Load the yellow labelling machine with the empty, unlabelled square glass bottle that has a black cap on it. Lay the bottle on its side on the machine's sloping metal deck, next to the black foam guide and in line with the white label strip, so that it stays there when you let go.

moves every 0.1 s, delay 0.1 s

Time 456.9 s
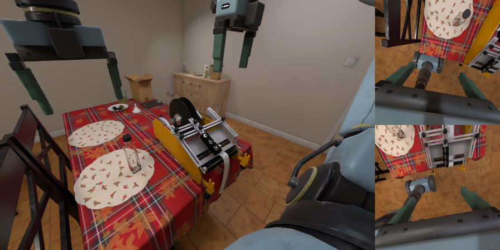C530 R528511340500600499574500567110e589484305 L450524312500600501574500567110e432486241

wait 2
R499502501500501502500
R497505503499501504500
R495508505499502506500e504505502
R492511507498503508500e506506502
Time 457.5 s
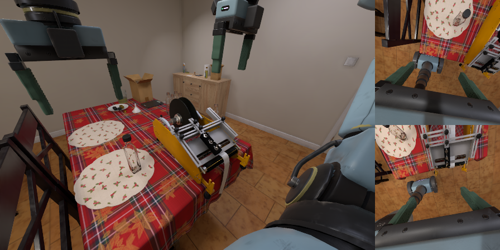C530 R527513341496600499575504566110e589485306 L450524312500600501574500567110e432486241

R489513508498504511500e508510504
R487515509497505514500e510514505
R485517510496506516500e512516506
R482518512496507518500e512518507
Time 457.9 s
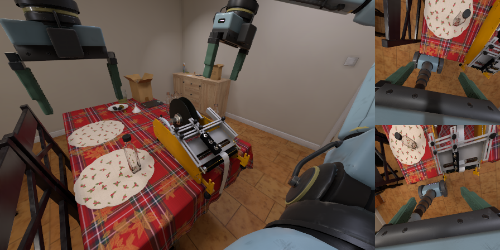C530 R521520345475597495577523559110e594491308 L450524312500600501574500567110e432486241

R478518513495508520500e513521507
R476518512493509522500e512524509
R473517513492511523500e513527509
R471516514491512524500e512529510
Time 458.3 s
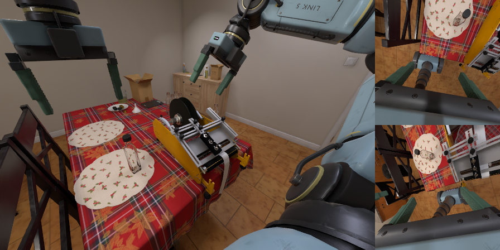C530 R511527350445583491572553544110e599501311 L450524312500600501574500567110e432486241

R470514514489513525500e511532511
R469513514487514526500e509534511
R468512515486515526500e507535511
R468510515484516526500e504536512
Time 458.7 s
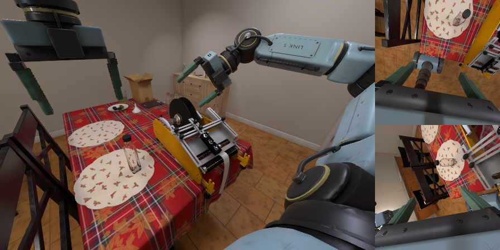C530 R497533356416554493553583517110e603515316 L450524312500600501574500567110e432486241

R468510515482517526500e501538513
R469511515481517525500e498538513
R470512514480517523500e495537513
R471514513478517521500e492537513
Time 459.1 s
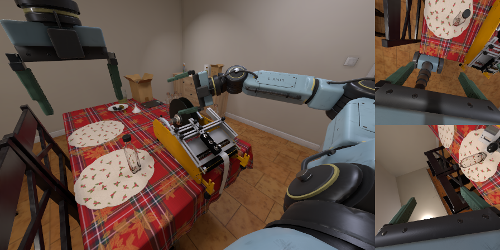C530 R484538363402520506518596480110e602531322 L450524312500600501574500567110e432486241

R472516511477516520500e490537513
R474517509476516519500e486535513
R475515507475516518500
R475515503475514516500
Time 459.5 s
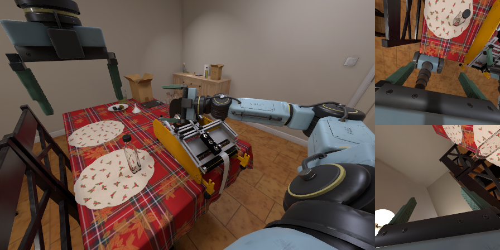C530 R474544367403500524487586450110e598543326 L450524312500600501574500567110e432486241

R476517501475514515500
R478516499475513513500
R481515496476512511500
R481516493478511510500e474523509
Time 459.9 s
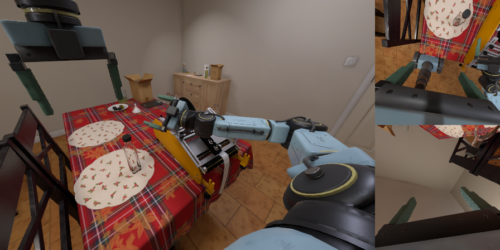C530 R463552367412494547457552426110e585560332 L450524312500600501574500567110e432486241

R482517490479510508500e473521508
R484517488480509506500e474519506
R486518486482508505500e475517505
R488517485484507504500e476514504
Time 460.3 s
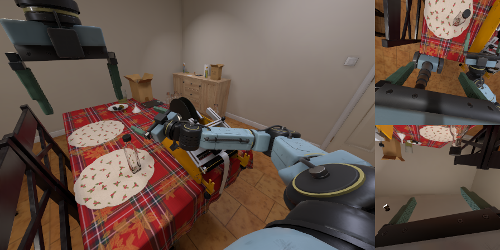C530 R456560362419501559443523422110e574568335 L450524312500600501574500567110e432486241

R489516484485506502500e477512503
R491513485487505501500e480508503
R492512485489504500500e482506503
R494510487492503500500e484507501
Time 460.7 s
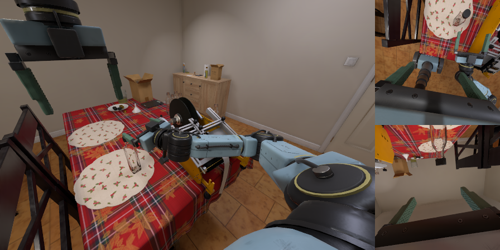C530 R452566355424512564436506423110e565572336 L450524312500600501574500567110e432486241

R495508490493503500500e486507500
R497506492495502500500e490504500
R498503495497501500500e494501501
hold
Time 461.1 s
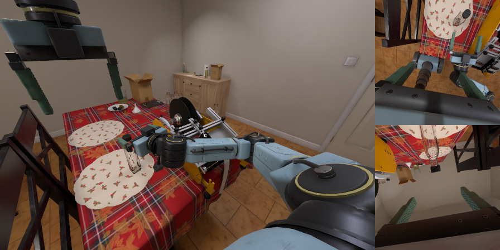C530 R450569351426517565434500425110e561574336 L450524312500600501574500567110e432486241

hold
hold
R495512504500500500492
R489526509500500500479
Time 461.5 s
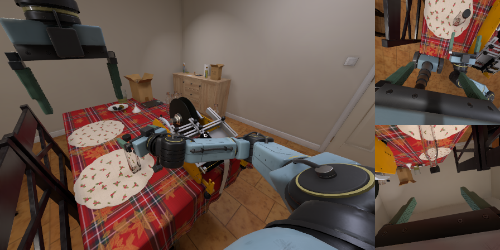C530 R449570352426517565434500425108e560575336 L450524312500600501574500567110e432486241

R483534514
R479536518500500500480
R475533521
R473530523500500500488
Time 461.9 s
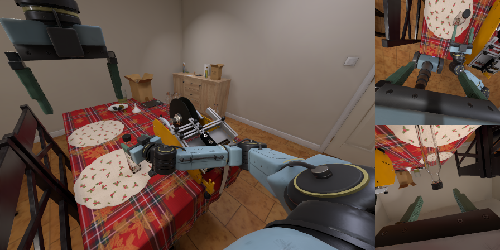C530 R440585360427517566433500425074e554582334 L450524312500600501574500567110e432486241

R474522522
R478514519500500500497
R484507514
R490502510
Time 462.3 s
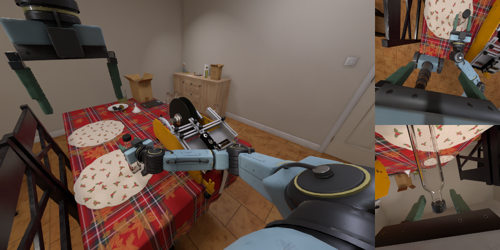C530 R431592367427517566433500426060e547584332 L450524312500600501574500567110e432486241

R495500505
hold
hold
R500500500500500500460
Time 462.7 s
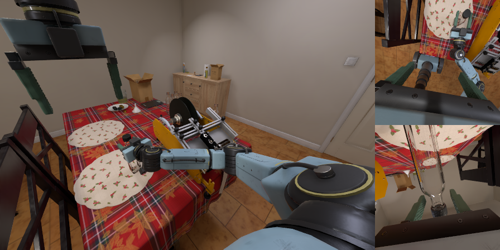C530 R429592369427517566433500426060e544584333 L450524312500600501574500567110e432486241

R500500500500500500460
R500500500500500500460
R500500500500500500462
hold
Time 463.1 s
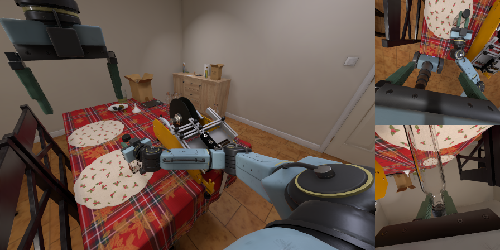C530 R429592369426517566433499425027e544584333 L450524312500600501574500567110e432486241

hold
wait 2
R501490500
R503476499
R505460498499500501500
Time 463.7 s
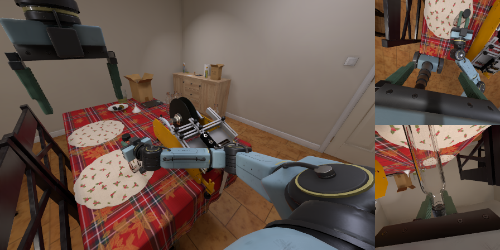C530 R430588369427518566433500425027e545582334 L450524312500600500574500567110e432486240

R510450498495501503500
R517444497488504507500
R525443495480506511500
R533447494475508514500
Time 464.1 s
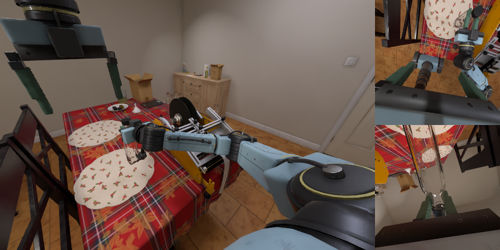C530 R437565367428523565431480431027e548572339 L450524312500600500574500567110e432486241

R538454494473509515500
R541464494472511516500
R542472494471513516500
R543479494471514516500
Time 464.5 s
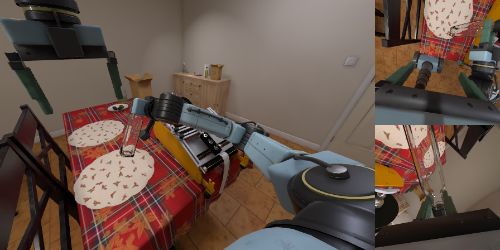C530 R455549364432535564431441459027e557566341 L450524312500600501574500567110e432486241

R544484494472515515500
R545489494472516515500
R545493495472516515500
R545496495473517515500
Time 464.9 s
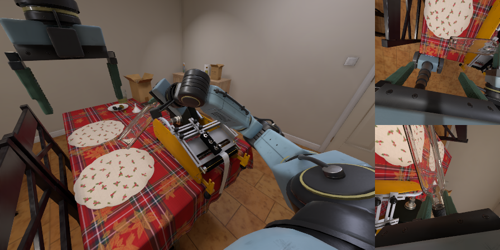C530 R474544361437547561442418503027e568563339 L450524312500600501574500567110e432486241

R546499495473519514500
R546503495473520514500e530497488
R546505495474521514500e531500485
R546508496475521513500e529505482
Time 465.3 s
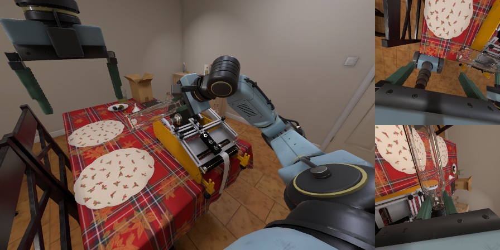C530 R494545358443558558467419548027e581562334 L450524312500600501574500567110e432486241

R547511496475522513500
R547515496475524513500e521518479
R546518496476524512500e521518477
R547520496477525511500e520519475
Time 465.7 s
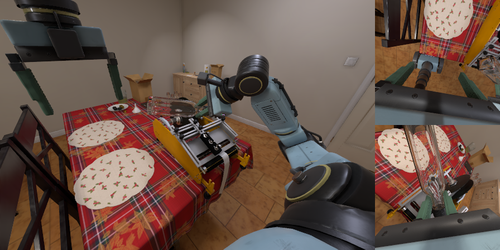C530 R514551356450568553502439580027e591569325 L450524312500600500574500567110e432486241

R548523496478526511500e519521471
R546527496478527511500e519522467
R546532497479527510500e521520462
R546538499480528509500e524517456
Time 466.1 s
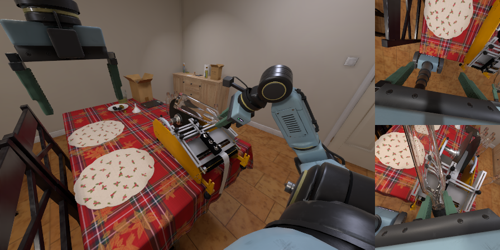C530 R534563355459578547542470586027e599578311 L450524312500600501574500567110e432486241

R546543500481529509500e526512450
R543549501483527508500e526506445
R538554502486524507500e518509448
R527550503492516504500e505514460
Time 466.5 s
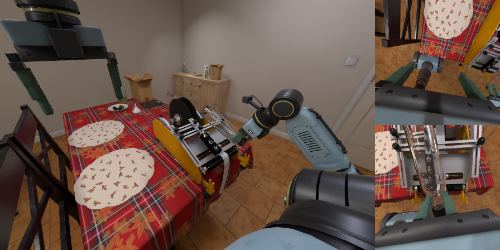C530 R552583355467585541575497567027e609583289 L450524312500600501574500567110e432486241

R517543504497507501500
R508532503
R504522502
R502510501
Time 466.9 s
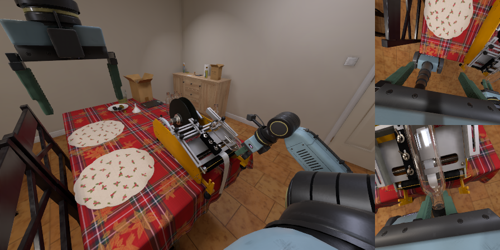C530 R557598357469586540579500562027e608588280 L450524312500600501574500567110e432486241

hold
R499499500
hold
R499500500
R493505501500501502500
